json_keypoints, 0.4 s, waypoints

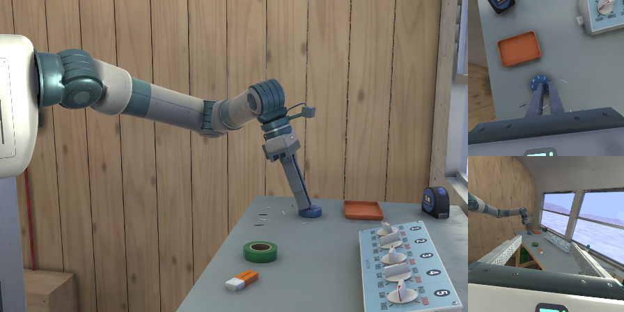R 670 -42 271, -14 99 -7, 99 15 1, 128. L 385 662 33, 28 23 -93, 64 -77 0, 14. Camera 1246 -77 351, -83 53 -18, 54 84 0
{"right": {"points": [687.4, -160.2, 279.7, 597.0, -52.5, 270.1, 743.4, -31.0, 272.1]}, "left": {"points": [351.6, 634.2, 145.0, 395.5, 648.6, 32.9, 373.8, 674.7, 32.9]}}

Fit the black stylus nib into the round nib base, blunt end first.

{"right": {"points": [687.4, -160.2, 279.5, 597.0, -52.5, 269.9, 743.4, -31.0, 272.2]}, "left": {"points": [349.4, 632.9, 153.6, 393.2, 647.4, 41.5, 371.6, 673.4, 41.5]}}
